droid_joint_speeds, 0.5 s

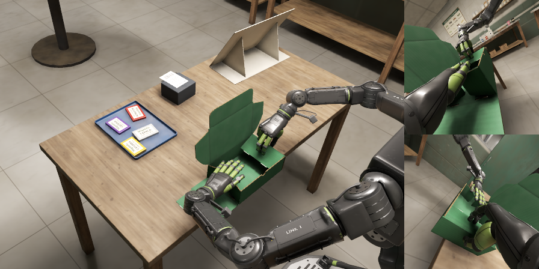R joints 66 33 -77 87 107 -49 -51, 479 -4 870, 2 25 -97, 2 97 25, 39, tips 16 20 124, 24 74 125, 6 75 124, -10 40 62, -21 39 57. L joints 44 53 -63 73 144 -60 -93, 467 209 808, 1 -53 -85, -23 82 -52, 28, tips 51 -106 74, 27 -144 97, 4 -153 102, -17 -144 97, -41 -125 82. Torso joints 401. Base. Camera -56 936 1921, 50 -53 -69, -70 -71 5

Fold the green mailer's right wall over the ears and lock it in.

[0.16, -0.06, -0.16, -0.01, -0.16, -0.08, 0.23, 0.65, 0.000, -0.002, 0.000, -0.001, -0.002, 0.000, 0.000, 0.000, 0.000, 0.000, 0.000, 0.000, 0.000, 0.000, 0.000, 0.00, 0.00, 0.00, 0.00, 0.00, 0.00, 0.00, 0.71, -0.006, -0.001, 0.001, 0.000, 0.000, 0.000, 0.000, 0.000, 0.000, 0.000, 0.000, 0.000, 0.000, -0.004, -0.005, 0.001, 0.000, 0.000, 0.000]
